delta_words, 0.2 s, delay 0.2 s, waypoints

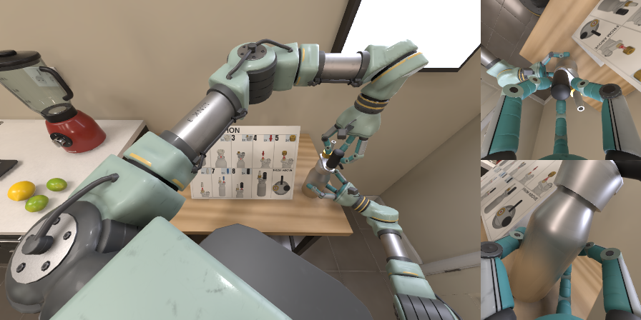R 315 531 395, -71 -3 70, 70 2 71, 62, tips 0 -63 146, 16 21 143, -18 22 143. L 301 346 351, 0 100 0, -94 0 35, 39, tips 0 27 147, 24 -14 146, -24 -13 147. Base. Head 33 47. Camera 1426, 0 73 68, 100 0 0

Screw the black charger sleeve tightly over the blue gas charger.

R right 1 down 5 tipaway 0 close 14t501527499i497487497m495481499 L down 3 away 1 ccw 15 close 1t500499500i500500500m500500500 B500501500 E496502
